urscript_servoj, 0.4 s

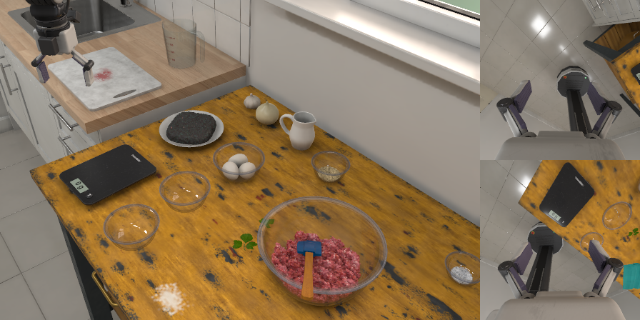R joints 145 1 98 -1 -46 1, 571 -254 317, 2 0 -100, -1 -100 0, 96. L joints 129 0 66 0 -63 0, 680 248 317, 0 0 -100, 0 -100 0, 96. Torso joints 784. Camera -346 -763 855, 78 9 -62, 12 -99 0
servoj([2.5314, 0.0147, 1.7043, -0.0201, -0.8048, 0.0197]) # right
rq_move(0) # right
servoj([2.2557, 0.0001, 1.1448, 0.0006, -1.1054, -0.0010]) # left
rq_move(0) # left
set_torso([0.784])

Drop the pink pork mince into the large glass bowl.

servoj([2.4381, 0.1092, 1.5798, -0.1827, -0.7011, 0.1641]) # right
servoj([2.2539, 0.0004, 1.1409, 0.0003, -1.1076, -0.0011]) # left
